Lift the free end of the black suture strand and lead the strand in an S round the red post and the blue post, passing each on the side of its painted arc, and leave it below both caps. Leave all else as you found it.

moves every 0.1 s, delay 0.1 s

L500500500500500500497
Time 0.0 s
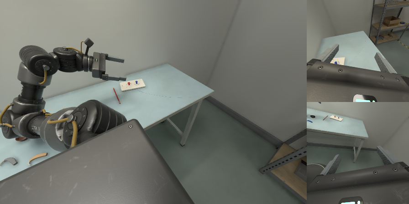C543 R608555273466538586576457549110e633567165 L467562373590532529521527406110e383585314

L504501502498500500500
L509502505495500501492
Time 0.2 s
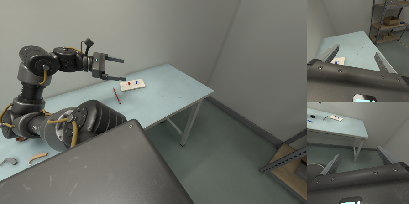C543 R608555273466538586576457549110e633567165 L467562373590532529521526406107e383585314

L518504508491501502500
L527506511487501503491
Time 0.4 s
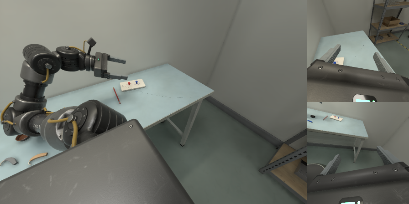C543 R608555273467538586576457549110e633567165 L469563375590534527520523405100e383584316

L534508514484501503500
L537510515483500504490e514479542
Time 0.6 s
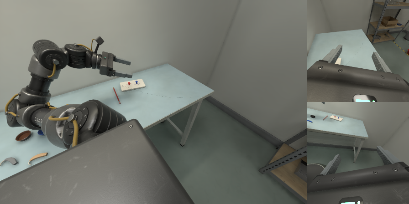C543 R608555273467538586576457549110e633567165 L475564377589539523519513403091e384580322

L540512515482499505500e519478546
L542514514482498507488
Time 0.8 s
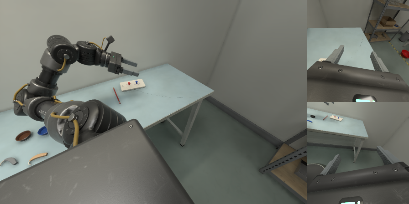C543 R608555273467538586576457549110e633567165 L483566380588544518519502402081e387576330

L543515513484496509500
L544517511485495510487
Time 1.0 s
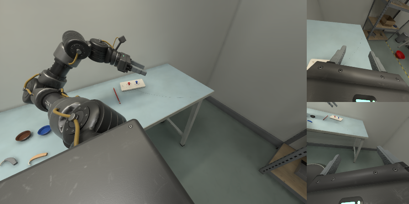C543 R608555273467538586576457549110e633567165 L492569383586550513520490403069e391571339

L543518509486494511500
L541520507487493512488
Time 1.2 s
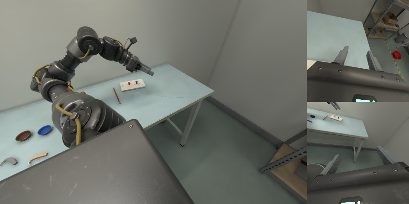C543 R608555273467538586576457549110e633567165 L501573385581558510525482405055e396565348

L539521504489492513500
L538521502489492514488
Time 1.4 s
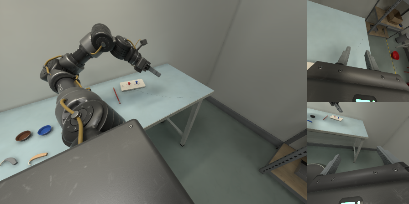C543 R608555273467538586576457549110e633567165 L509577386575565509531476408044e403559356

L538521501490491514500
L538522501491490513492
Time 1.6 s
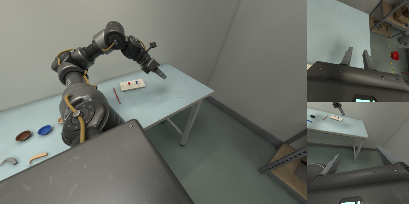C543 R608555273467538586576457549110e633567165 L516581387568573507539472412031e413555364

L536521501494489513500
L534518502498488513493
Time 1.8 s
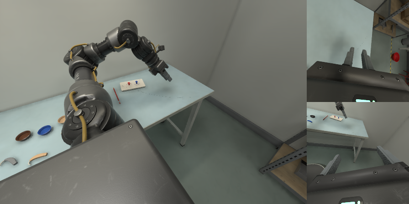C543 R608555273467538586576457549110e633567165 L524586387561579507548471417023e423551371

L531515502501487513500e557482520
L528514502503486513493e555476515
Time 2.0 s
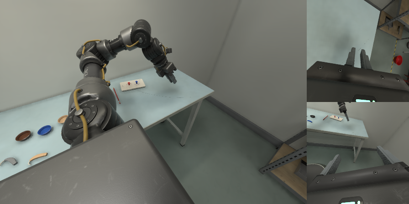C543 R608555273467538586576457549110e633567165 L531589387552585511557475422016e434548376

L526513502505486513500e557471510
L524514502506486512491e557473506
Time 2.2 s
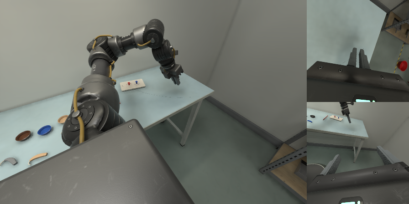C543 R608555273467538586576457549110e633567165 L536593388543589518566482427009e445544379

L521517502506487511500e553475502
L518521502505489510500e548477499
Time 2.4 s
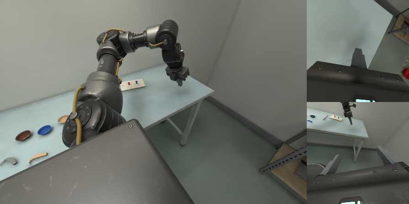C543 R608555273467538586576457549110e633567165 L541595388533591525574491433000e457538381

L511525502503493507500e535484497
L505527500502497503500e518493498
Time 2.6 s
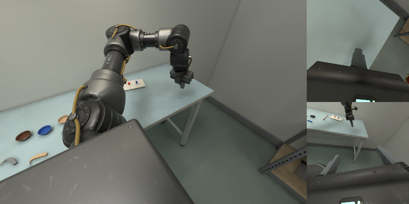C543 R608555273467538586576457549110e632568165 L544600389525592530579498439000e467534381

L500524500e505501500
L500518500e502501500
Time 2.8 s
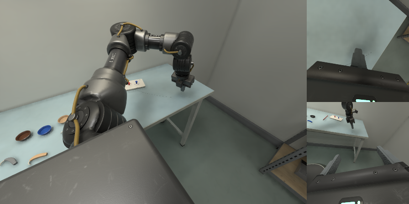C543 R608555273466538586576457549110e632567165 L545606389523592531580500440000e471532380

L500513500
L500511499
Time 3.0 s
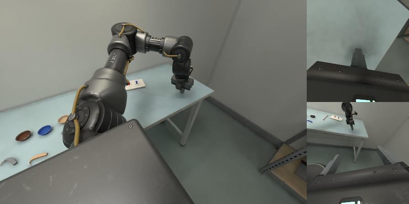C543 R608555273467538586576457549110e633567165 L545609389523592531580500440000e472532380

L500507499
L500504500
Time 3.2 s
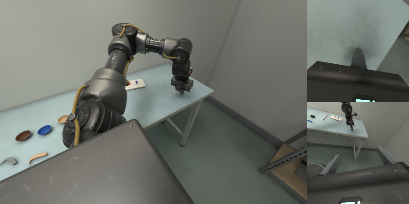C543 R608555273466538586576457549110e632567165 L545611389524592531580500440000e472533380

hold
hold
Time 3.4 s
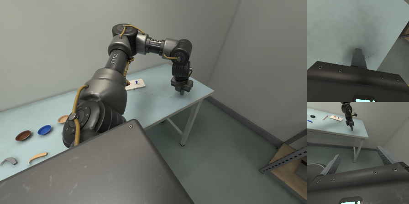C543 R608555273467538586576457549110e633567165 L545611389524592531580500440000e472533381

L500501499
L499502494
L498502486500502500500
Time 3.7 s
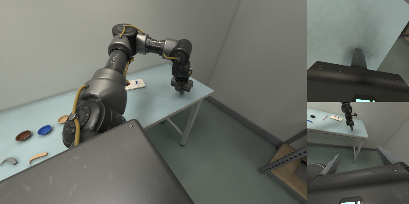C543 R608555273467538586576457549110e633567165 L545611389524592532580500440000e472533380

L497502476499503501500
L495502469499504501500e504491498
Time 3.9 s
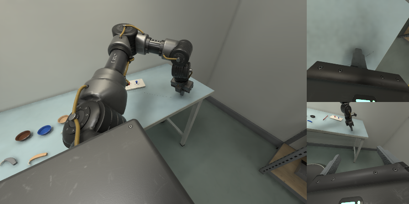C543 R608555273467538586576457549110e633567165 L545611386524591532579500439000e472533380

L493502464499504501500e505486497
L491502461499505500500e506487496
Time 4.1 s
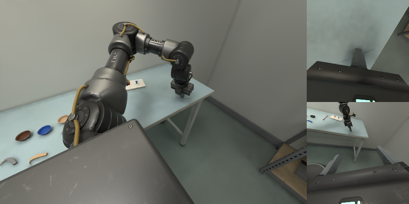C543 R608555273466538586576457549110e633567165 L544611380525592531578500437000e473532380

L490502459499505500500
L489502461498504501500
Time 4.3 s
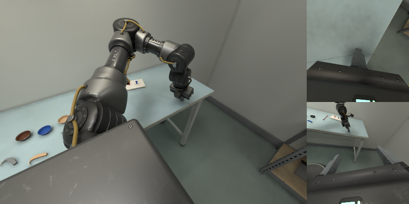C543 R608555273466538586576457549110e633567165 L542611373526591531576501435000e474529379

L489502468498503501500
L492501477498503501500
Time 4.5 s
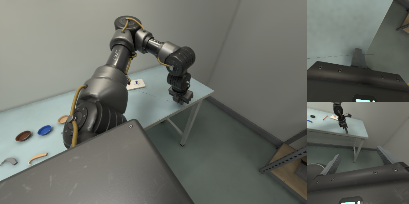C543 R608555273466538586576457549110e633567165 L540611366527591531574501433000e476527378

L495495486498506501500
L498489493499509501510
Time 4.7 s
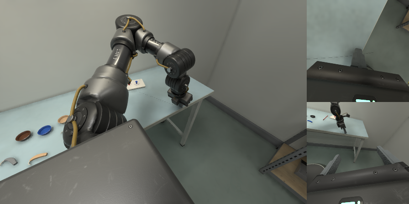C543 R608555273466538586576457549110e632567165 L538611362527592529572501431000e477526378

L501488498499514500508
L503491499500517499511
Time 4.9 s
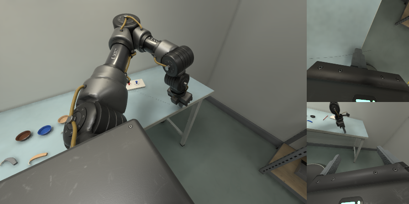C543 R608555273466538586576457549110e633567165 L538608361529592527567501426000e476526378

L504494498500519499500
L505496497500520499507
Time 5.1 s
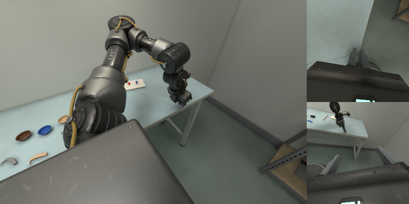C543 R608555273466538586576457549110e633567165 L539607360533592523557500418011e471527379

L507497496500520499500
L508497496500520499506e487504500
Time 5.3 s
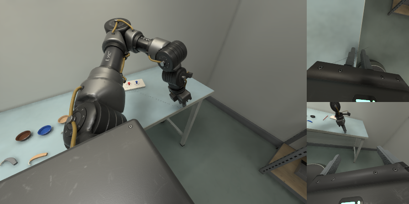C543 R608555273466538586576457549110e633567165 L540606360536591518545500411017e467529379

L510498496500519499500e492504500
L511498495500520499506
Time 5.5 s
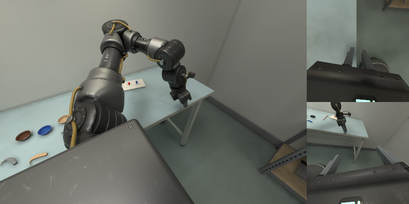C543 R608555273466538586576457549110e633567165 L542606359539591513533500405023e464530379

L513499494500519499500
L513499494500518499503
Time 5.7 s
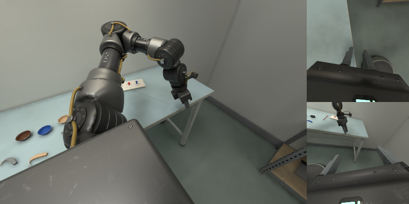C543 R608555273466538586576457549110e633567165 L544605358541591508519500402029e463531380

L511500495500515499500
L508499496501511499500
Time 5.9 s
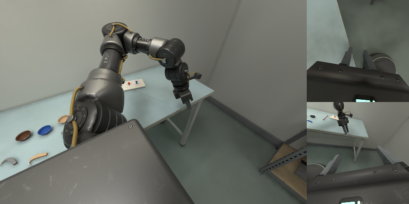C543 R608555273467538586576457549110e633567165 L547605357542591503507500400032e463532380

L504500498
L501500499500502500500
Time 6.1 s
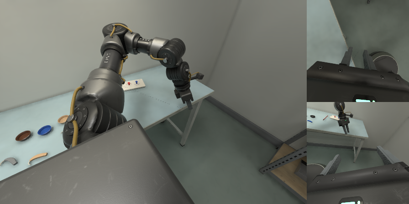C543 R608555273467538586576457549110e633567165 L548605356542591501500500400032e464533380

hold
hold
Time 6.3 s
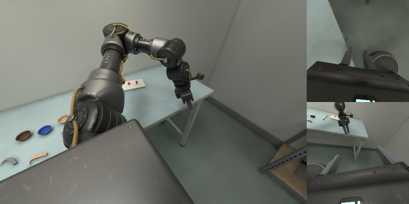C543 R608555273467538586576457549110e633567165 L548605356542591500499500400032e464533380

L499504500500505500483
L497508499500510500500
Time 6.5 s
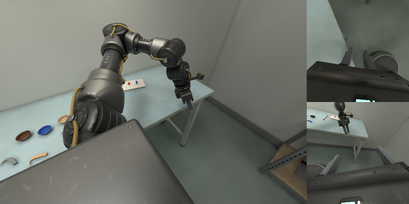C543 R608555273467538586576457549110e633567165 L548605356542591500499500400032e464533380

L497513500500511500500
L497517500500508500500
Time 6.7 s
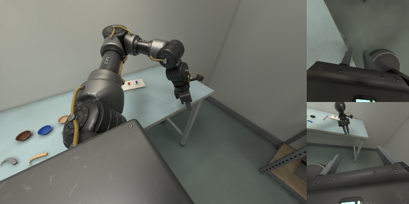C543 R608555273466538586576457549110e633567165 L548607356542591496491500400024e463534380

L499518500500504500500
L499515500
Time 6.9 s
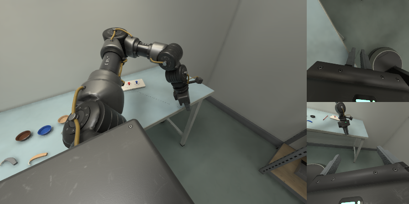C543 R608555273467538586576457549110e633567165 L547611356542591494486500401015e462536381

L500508500
L500503500
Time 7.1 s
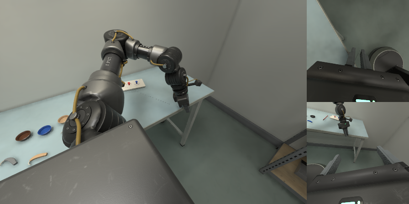C543 R608555273467538586576457549110e632567165 L547614356542591494486500401015e462538381

hold
hold
L500500500500500500497
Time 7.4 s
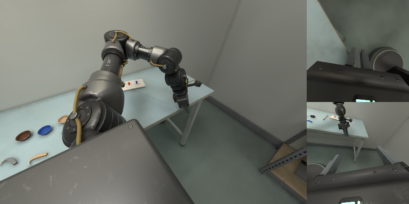C543 R608555273467538586576457549110e633567165 L547614356542591494486500401015e462539381

hold
hold
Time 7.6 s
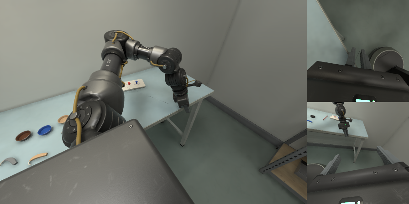C543 R608555273466538586576457549110e633567165 L547614356542591494486500401012e462539381

L500500500500500500497
hold
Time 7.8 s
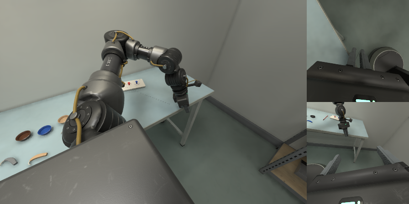C543 R608555273466538586576457549110e633567165 L547614356542591494486500401009e462539381

L500499500500500500497
hold
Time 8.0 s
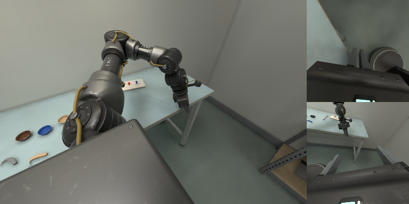C543 R608555273466538586576457549110e633567165 L547614356542591494486500401003e462539381

L500500500500500500497
hold
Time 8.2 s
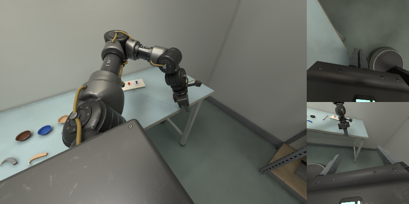C543 R608555273466538586576457549110e633567165 L547614356542591494486500401000e462539381

hold
hold
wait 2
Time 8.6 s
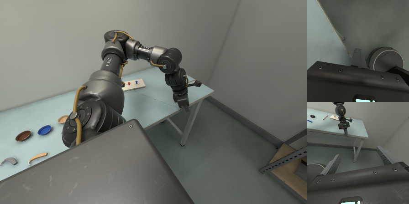C543 R608555273466538586576457549110e633567165 L547614356542591494486500401000e462539381

L499493500
L499485500e497490498
L498475500e495485497
